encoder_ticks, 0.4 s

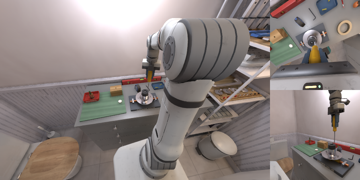R joints 16 4 106 0 70 12, 471 -115 279, 0 0 -100, -46 -89 0, 27. Torso joints 510. Base. Camera 2 127 664, 68 -20 -70, -28 -96 0
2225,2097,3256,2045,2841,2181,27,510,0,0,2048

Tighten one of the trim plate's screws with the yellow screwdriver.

2250,2108,3270,2045,2815,1565,0,510,0,0,2048
